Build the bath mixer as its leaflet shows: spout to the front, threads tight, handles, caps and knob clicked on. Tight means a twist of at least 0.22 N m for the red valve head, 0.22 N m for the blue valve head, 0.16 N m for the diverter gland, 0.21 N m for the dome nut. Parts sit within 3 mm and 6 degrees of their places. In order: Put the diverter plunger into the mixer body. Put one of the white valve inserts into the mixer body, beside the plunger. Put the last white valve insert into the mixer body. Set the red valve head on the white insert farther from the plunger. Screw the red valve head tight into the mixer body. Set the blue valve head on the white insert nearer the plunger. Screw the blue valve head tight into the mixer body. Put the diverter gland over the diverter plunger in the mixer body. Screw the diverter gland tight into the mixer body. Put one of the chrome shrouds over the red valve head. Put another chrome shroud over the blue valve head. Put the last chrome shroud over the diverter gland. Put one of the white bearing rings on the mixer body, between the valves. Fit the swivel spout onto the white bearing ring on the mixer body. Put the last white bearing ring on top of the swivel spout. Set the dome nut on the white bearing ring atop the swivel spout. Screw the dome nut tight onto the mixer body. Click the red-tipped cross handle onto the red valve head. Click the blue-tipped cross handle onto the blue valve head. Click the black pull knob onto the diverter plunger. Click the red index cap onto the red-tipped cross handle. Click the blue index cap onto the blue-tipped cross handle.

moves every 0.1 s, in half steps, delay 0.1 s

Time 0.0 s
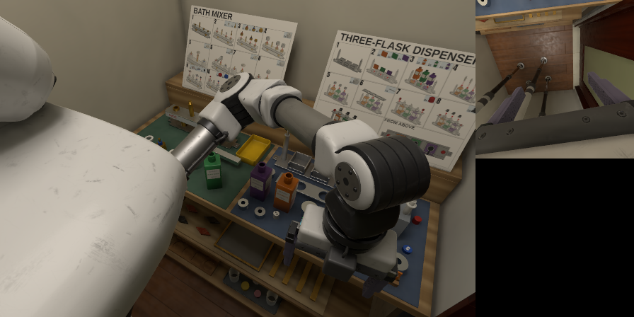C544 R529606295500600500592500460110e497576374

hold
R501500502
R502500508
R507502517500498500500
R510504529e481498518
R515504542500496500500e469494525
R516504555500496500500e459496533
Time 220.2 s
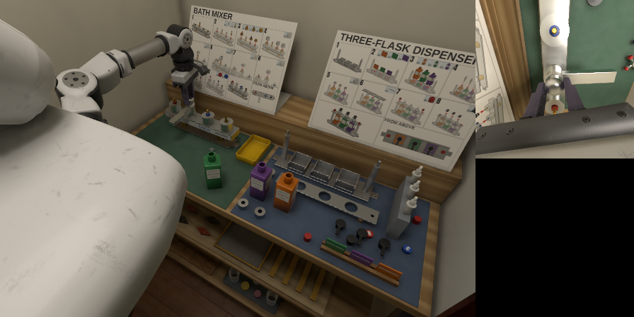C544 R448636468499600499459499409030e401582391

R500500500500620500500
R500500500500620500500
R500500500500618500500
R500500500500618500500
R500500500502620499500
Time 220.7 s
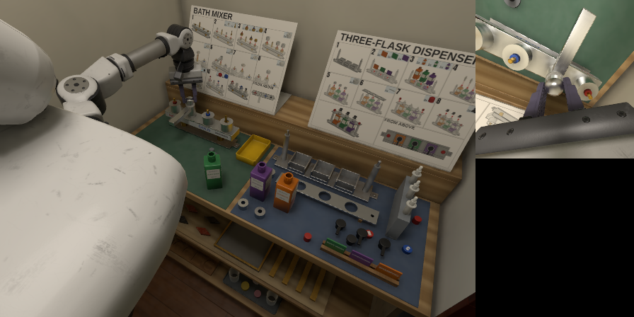C544 R449636468500600500400500505030e401587393

R499500498500620500500
R499500498500620500500
R497500499501620502500
R497500499501620502500
R497500499501620502500
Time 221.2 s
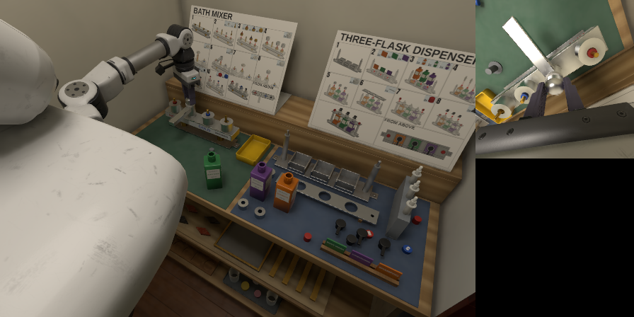C544 R449636468500600500459500591030e400590393

R498500501503620501500
R498500501503618501500
R497500502503618501500
R497500502503620501500
R497500502503620501500
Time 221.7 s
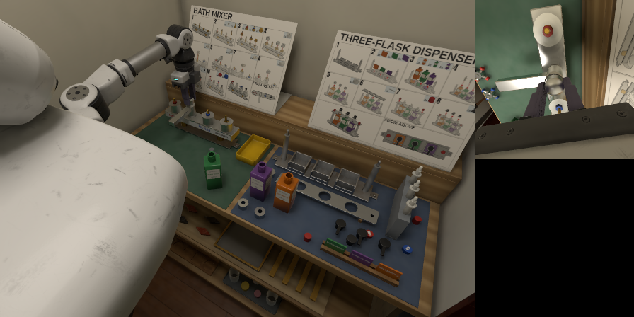C544 R449636467500600499553500585030e400593394

R498500504503620501500
R498500504502620499500
R498500504502620499500
R499500503502610499510
R499500503502570499509
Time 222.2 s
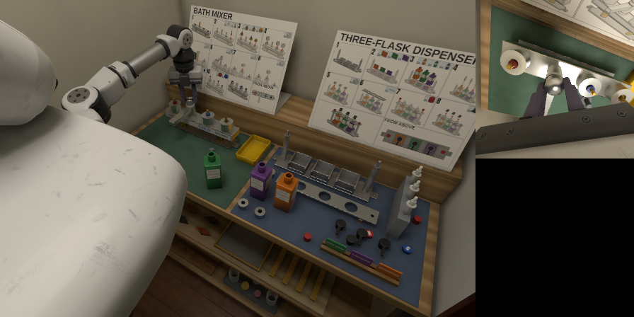C544 R449636467500600499598500482030e400595394

R499500503502528499500
hold
hold
hold
hold
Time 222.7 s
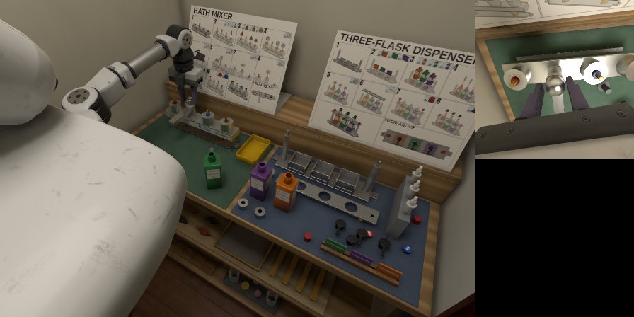C544 R448636468500600500592500461039e400595394

hold
R501500502500452500500
R501500502500402500500
R500498500500382500500
R500500500499382498500
R500500500499380498500
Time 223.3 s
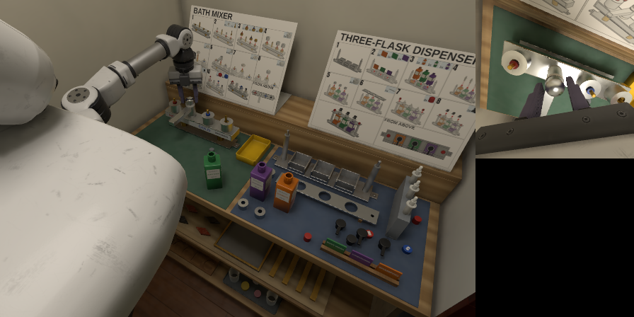C544 R449636468500600500597500526039e400593394

R500500500500380500500
R500500500500380500500
R500500500500380500500
R500500500499380498500
R501500502500382500500
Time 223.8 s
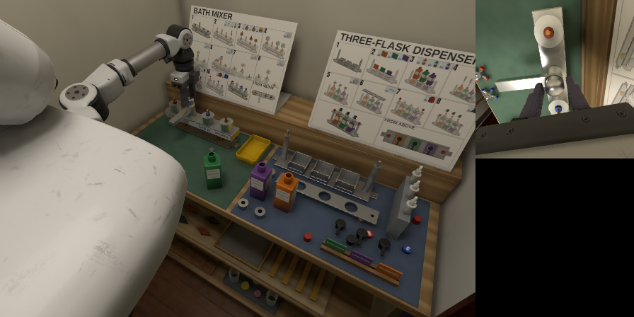C544 R449636468500600500521500598039e400591393

R500500500500380500500
R500500500500380500500
R500500500502380499500
R500500500502382499500
R500500500499382498500
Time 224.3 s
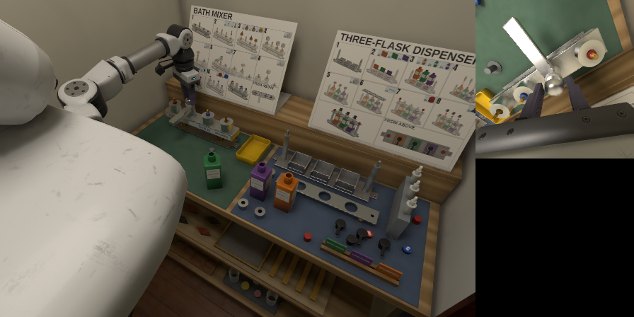C544 R449636468500600501423499564039e400588393

R500500500499380498500e502496499
R500500500500380500500
R497500499500380500500
R500498500500380500500
R500500500500380500500
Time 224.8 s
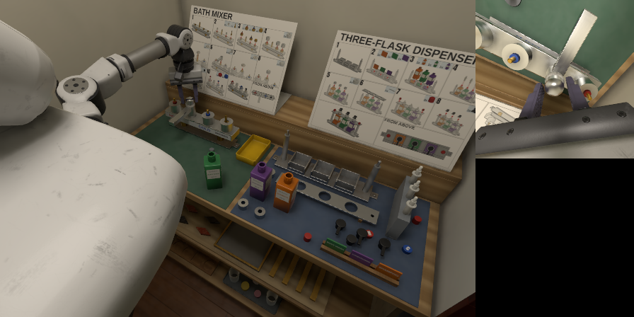C544 R448636468500600500408500461039e401585392

R500500500499382498500
R499500498499382498500
R499500498500380500500
R500500500500388500481
R500500500500430500500
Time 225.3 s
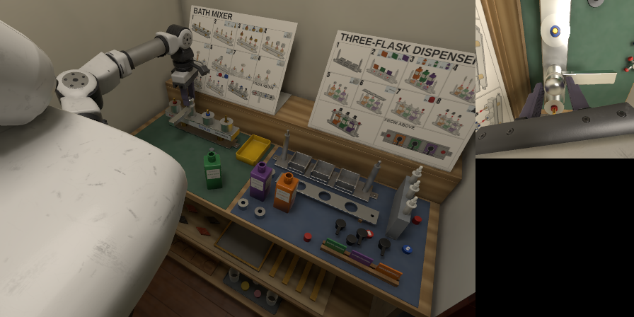C544 R448636468500600500481500402039e401582391

R500500500500472500500
R500500500
hold
hold
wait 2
R501500502500550500500
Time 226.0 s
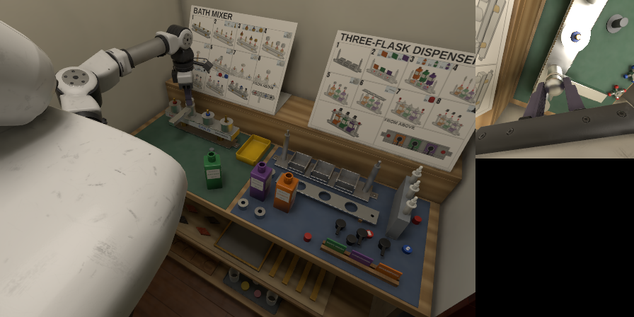C544 R449636467500600500513500401031e402580391

R501500502500598500500
R501500502500618500500
R500500500500620500500
R500500500500620500500
R500500500501620502500
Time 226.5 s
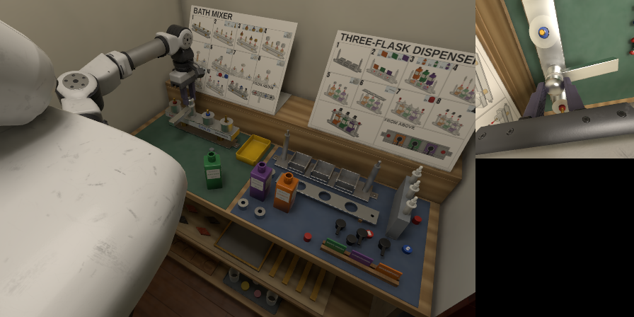C544 R449636468500600500431500427031e401585392

R500500500501620502500
R500500500500620500500
R500500500500620500500
R500500500501620502500
R500500500501620502500
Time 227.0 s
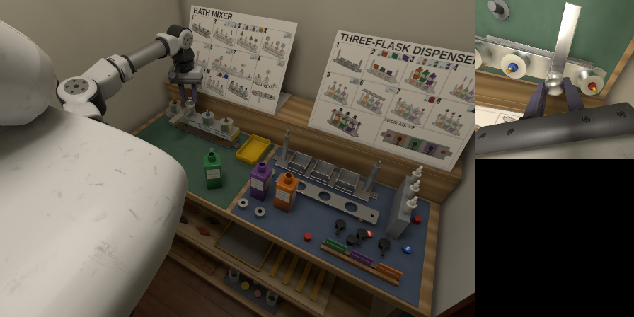C544 R449636468500600500401500517031e400588393

R500500500501620502500
R498500501501620502500
R498500501501618502500
R498500501503618501500
R498500501503620501500
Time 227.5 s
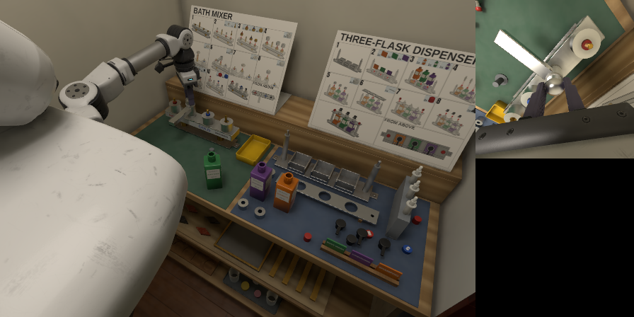C544 R449636468500600500469500595031e400591393

R498500501503620501500
R498500501503620501500
R497500502503620501500
R497500502503620501500
R498500504502620499500
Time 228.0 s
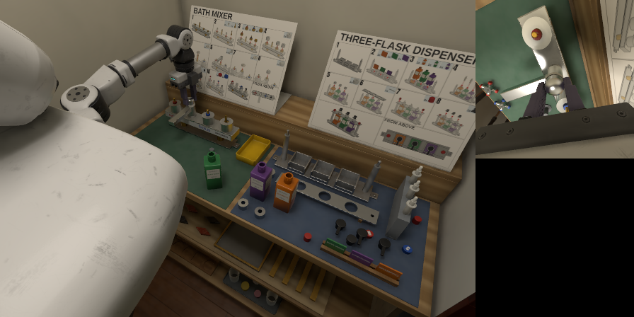C544 R449636467500600499578500563031e400594394

R499500503502620499500
R499500503502618499500
R499500503502610499510
R499500503502572499509
R499500503502528499500
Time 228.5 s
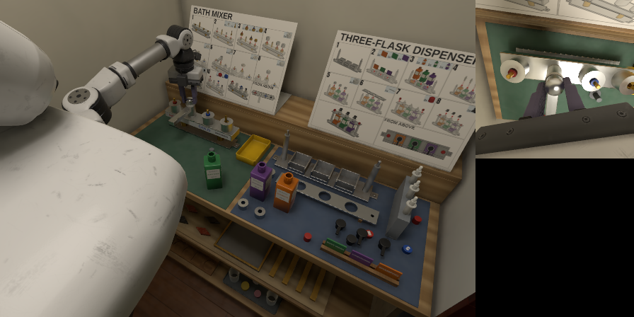C544 R449637467500600499594500466031e400595394

hold
hold
hold
hold
hold
R500500500500456500500
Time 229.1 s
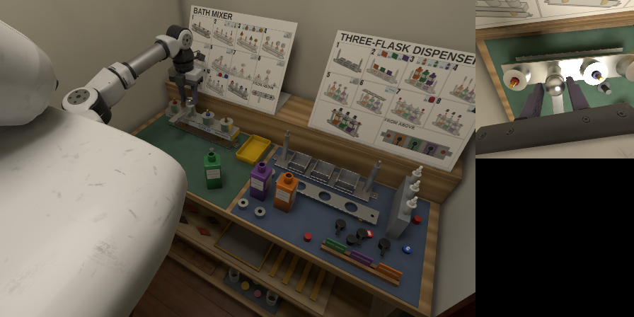C544 R449637468500600500592500461040e400595394

R500500500500410500500
R500498500500390500500
R500500500499388498500
R500500500499388498500
R500500500500388500500
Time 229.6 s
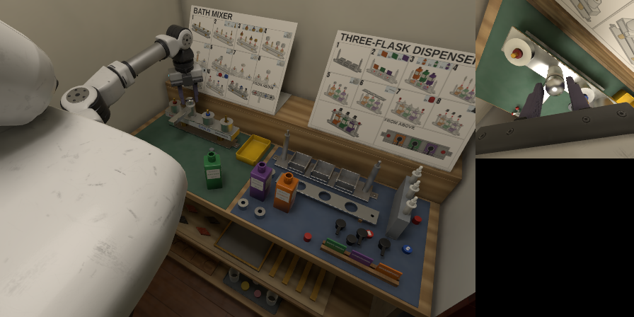C544 R449637468500600500591500541040e399594394

R501500502500388500500
R501500502500390500500
R500500500500390500500
R500500500500388500500
R500500500501388497500
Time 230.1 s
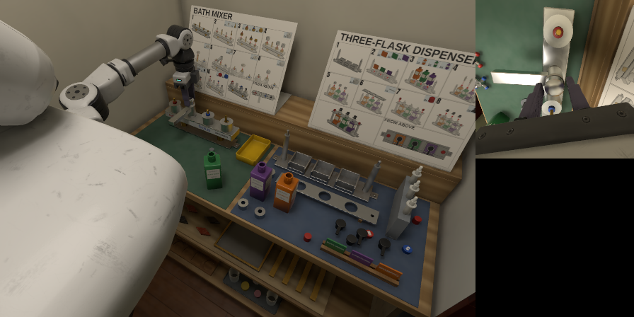C544 R449636468500600500503500600040e400591393

R500500500501388497500
R500500500500388500500
R500500500500390500500
R500500500499390498500e500496500
R497500499499388498500
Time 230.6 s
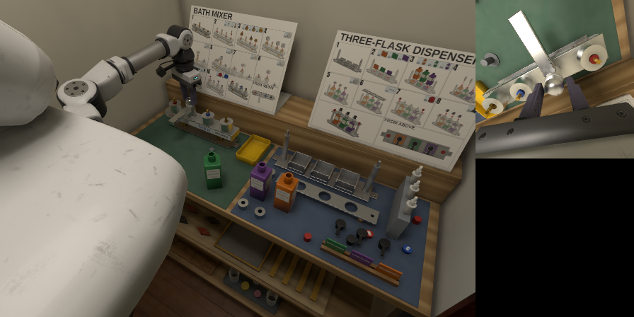C544 R449637468500600501423499563040e400589393

R500500500500388500500
R500500500500396500480
R500500500500434500500
R500500500
R500500500500496500500
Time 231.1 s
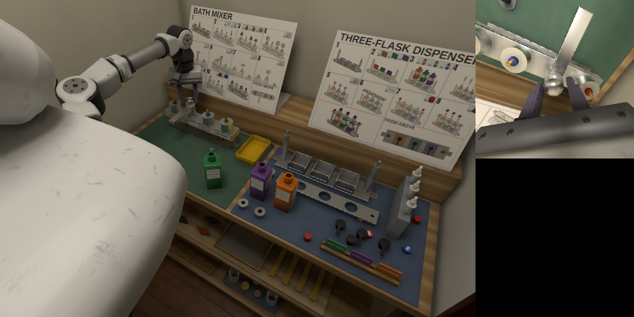C544 R448637468500600500401500488040e400587392

hold
hold
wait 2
R500500500500546500500
R500500500500590500500
R500500500500608500500
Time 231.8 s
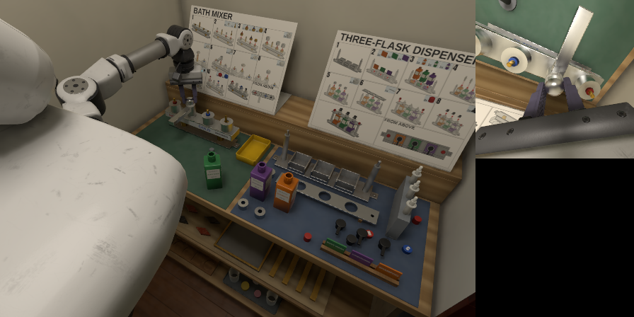C544 R449637468500600500400500499031e400587392

R498500501501610502500
R498500501501610502500
R498500501501610502500
R498500501501610502500
R498500501501610502500
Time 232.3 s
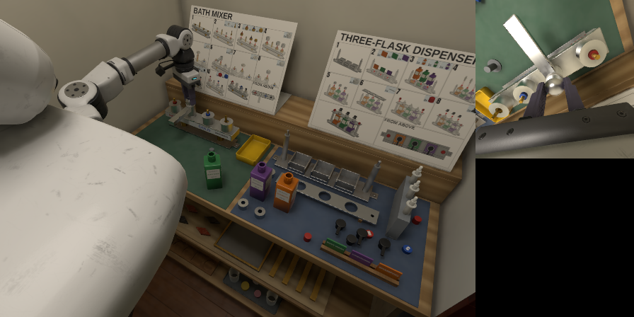C544 R449637468500600500445500584031e400590393

R498500501503610501500
R498500501503610501500
R498500501503610501500
R497500502503608501500
R497500502503594501500
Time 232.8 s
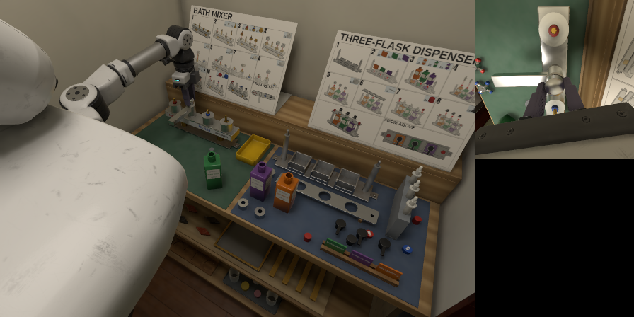C544 R449637467501600499541500591031e400593394

R498500501503574501500
R500500500501554502500
R500500500500538500500
R500500500500526500500
R500500500500516500500
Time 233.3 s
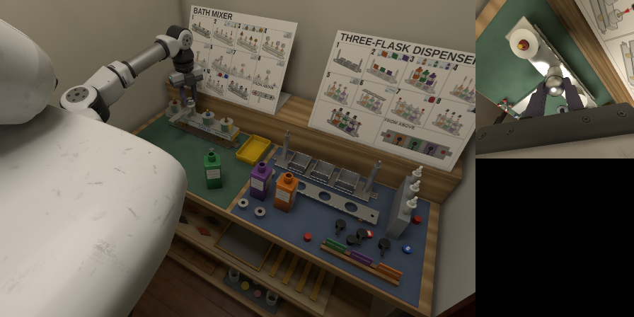C544 R449637468500600500586500552030e399594394

R500500500500510500500
hold
hold
R500500500500502500513
hold
hold
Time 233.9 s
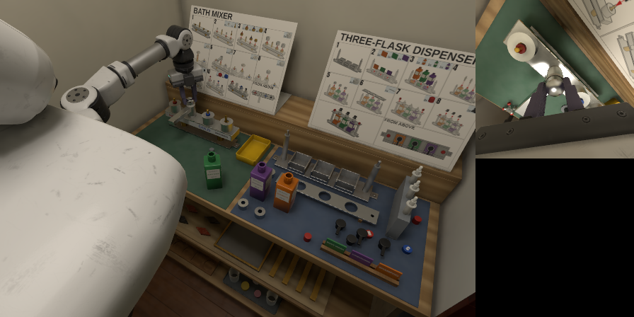C544 R449637468500600500589500546030e399594394

hold
hold
hold
R500496500
R500482500
R501464497500500500505
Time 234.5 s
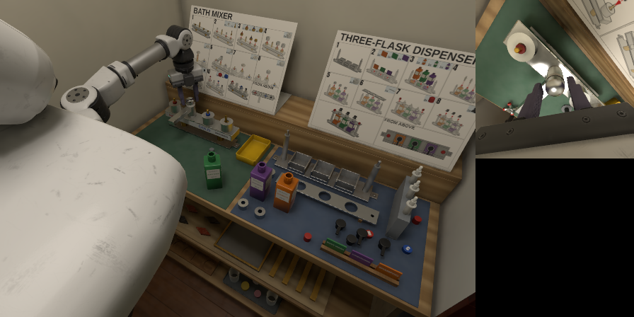C544 R449636468500600500589500545043e399594394

R492450486500496500500
R483446471500490500508
R465464444500482500500
R453488421500474500500
R441508403499468498500
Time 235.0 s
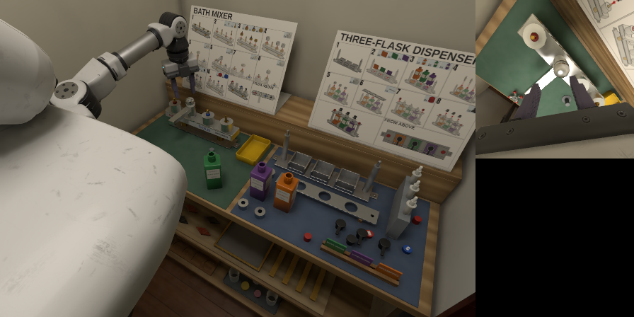C544 R445626461500600500586500551051e394588390

R435522392497464499500
R433548389497464499500
R435574390497464499503
R438590395497466499500
R444592405497468499500
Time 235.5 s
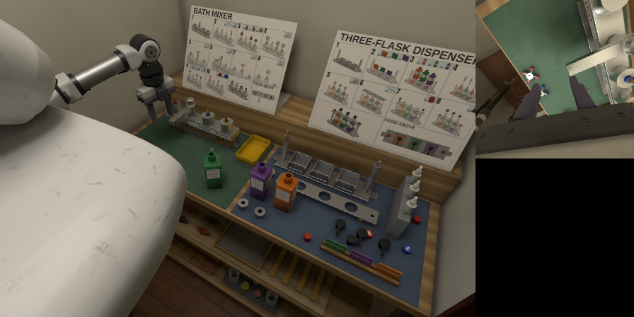C544 R427637431500600501564499577051e365594363

R460572431497476499500
R475546457498486501500
R491520480500494500500
hold
R500500500
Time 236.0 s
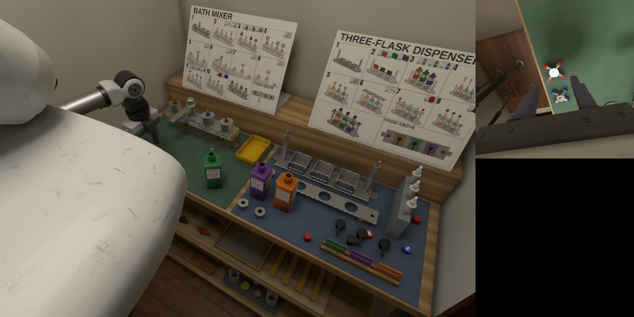C544 R420650418500600501551499586054e358599353

hold
R500502500
R500510500
R498524501
R498542501
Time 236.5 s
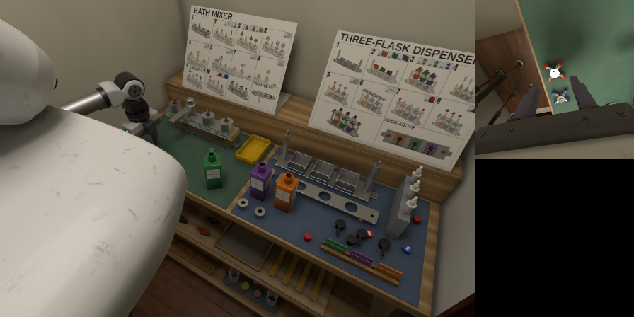C544 R419653418500600500551500586054e358600353

R500556500498500501500
R500562500e498538504
R500558500e499536503
R500542500
R500522500
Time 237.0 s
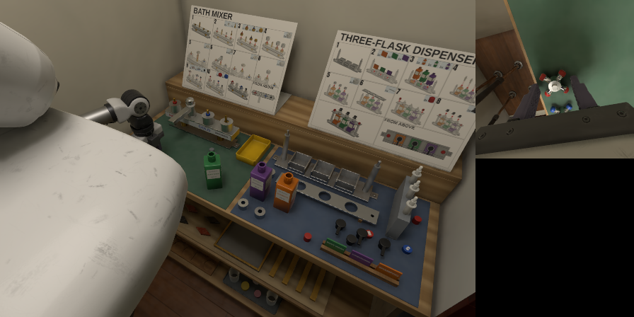C544 R419667418500600500551501586054e357608354

R500508500
hold
hold
hold
R500500500500498500466
hold
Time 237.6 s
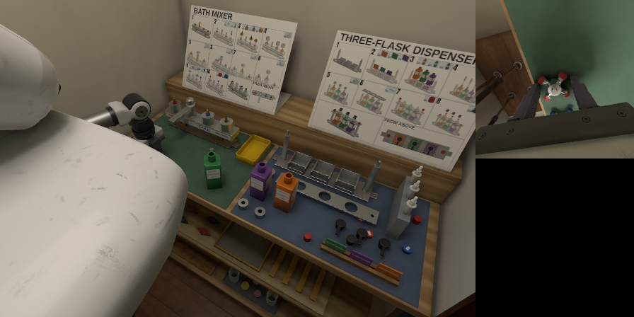C544 R419668418500600500551500586054e357608354

hold
hold
hold
hold
hold
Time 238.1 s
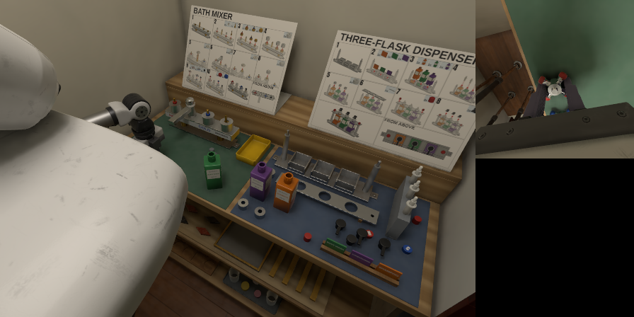C544 R419668418500600500550500586031e357608354

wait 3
R500486500
R499466503500502500500
R501436513500506500500
R507408528500512500500
R513388557500522500500
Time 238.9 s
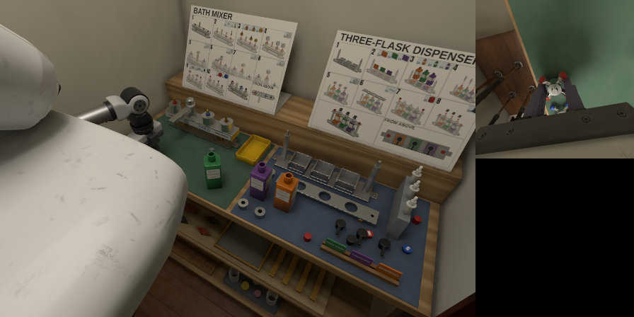C544 R420658420500600500553500585030e359602356

R519382584500532500500
R522396605500540500500
R525418618502544499500
R525448622502546499500
R526474624503546501500
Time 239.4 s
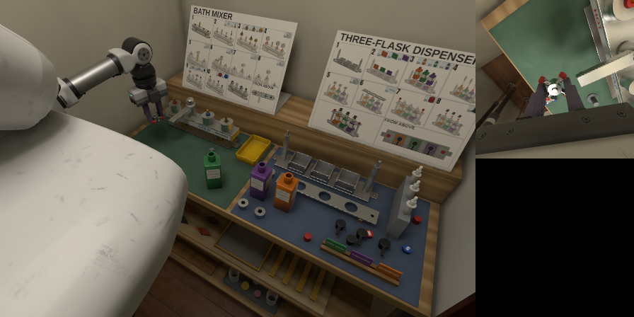C544 R425632445501600499578500563030e376592376

R525494622504546502500
R522502617504544502500
R518510598504536502500
R514518575503528501500
R506526545503516501500
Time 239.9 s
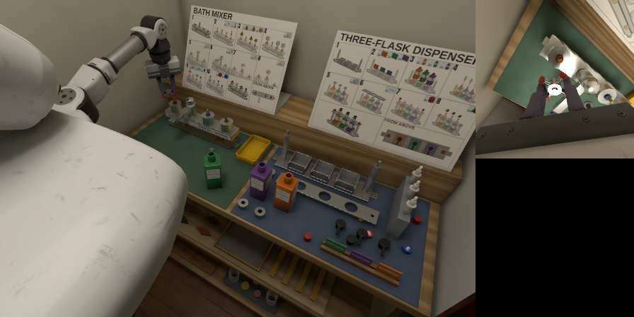C544 R431631474501600499595500530030e400593393

R501530522501508502500
R498522508
hold
hold
hold
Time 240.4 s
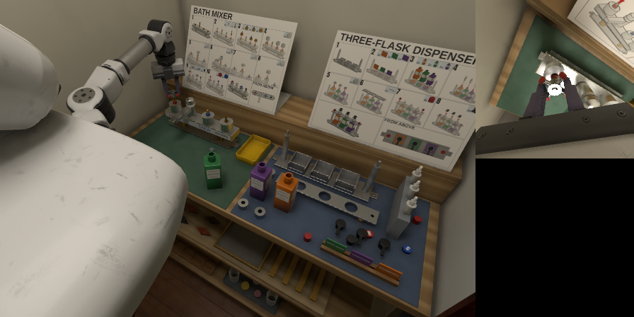C544 R431635478500600499597500524030e402595395

R500502500
R500506500
R499510498
R499512498
R500512500502500499500
R500512500
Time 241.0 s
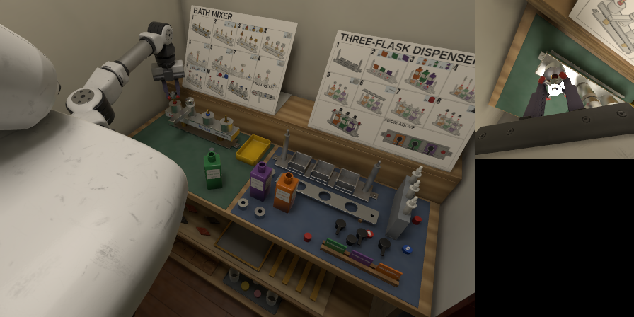C544 R431637478500600500597500524030e401596395

R500514500
R498514501
R498510501
R498510501
R498510501
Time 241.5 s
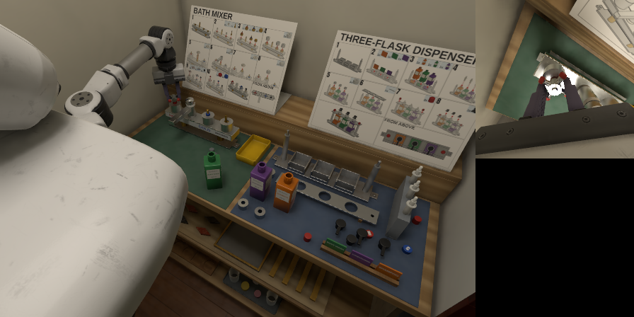C544 R432641478501600500597499524030e400598395

R498510501
R498514501
R498520501
R498524501
R498528501
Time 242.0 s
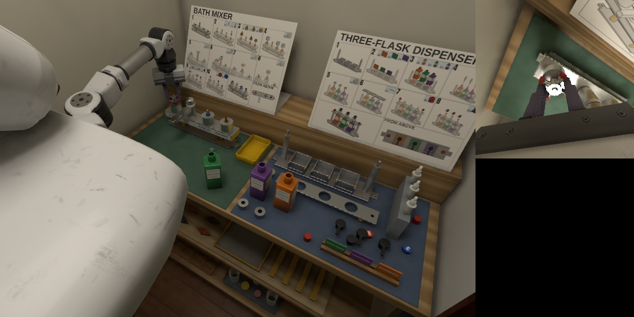C544 R432641478501600501597499524030e400598395

R499504503500500500500
hold
R498502501500500500500
hold
hold
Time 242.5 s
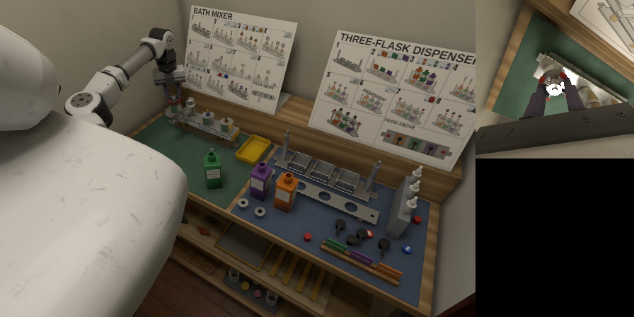C544 R432641478500600500597500524030e400598395

hold
hold
R498498501
R498496501
hold
hold
R500500500
hold
hold
hold
R500500500500500500513
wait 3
R500492500
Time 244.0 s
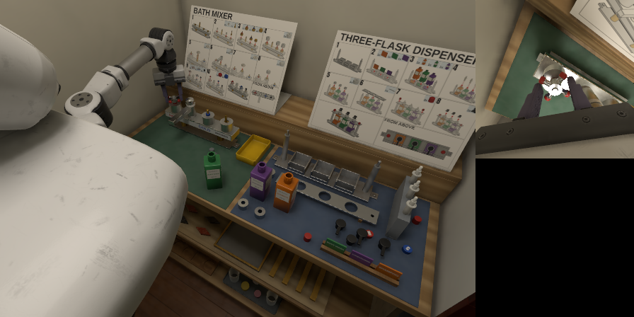C544 R432641478500600500597500524043e400598395

R498474501
R498456497500500500504
R502442483500506500500
R502444460500514500500
R502464429500522500500
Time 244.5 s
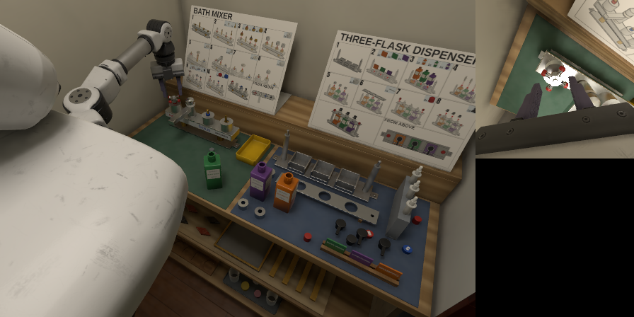C544 R432631475500600500598500521047e398592392

R503490403498530501504
R505504386498538501500
R506516376497542499500e417488430
R506532371497542499500e424490429
R505548370497542499500
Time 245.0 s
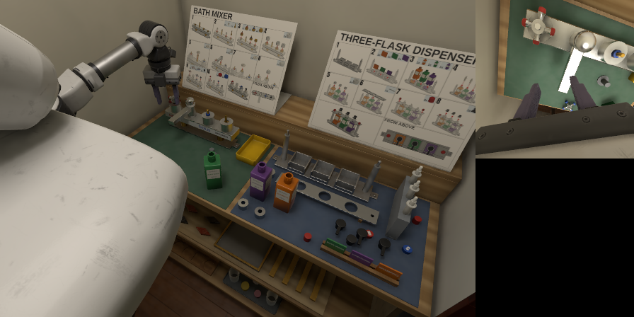C544 R433631448500600501600501490051e377590376

R508564370497542499500
R508568375497540499503
R507562385497538499500
R505552402497532499500
R503536431499522498500
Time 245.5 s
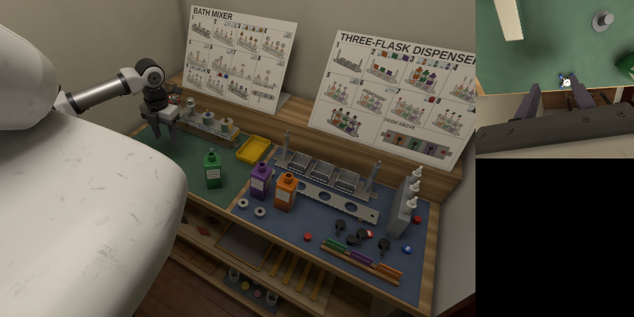C544 R434646416499600501590501456051e363599361

R502522460499514498500
R502508483
hold
R500500500
hold
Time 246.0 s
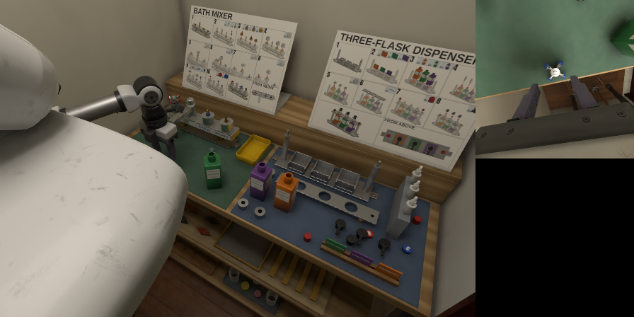C544 R435649409500600501586500448054e361601359

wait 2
R500512500e498500501
R502524499e498502501
R502544499e499518503
R502560499e499532503
R500564500
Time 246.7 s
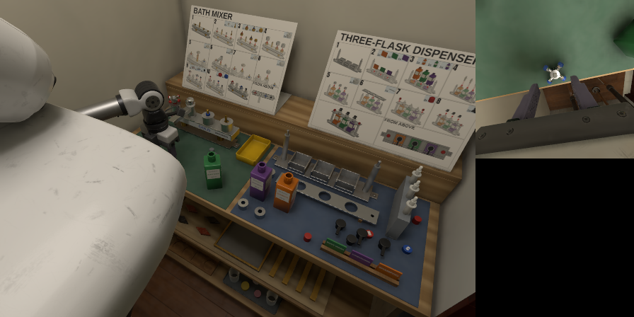C544 R435656409500600500586500449054e360604359

R500558500500500500500
R499542498
R500524500
R500510500
hold
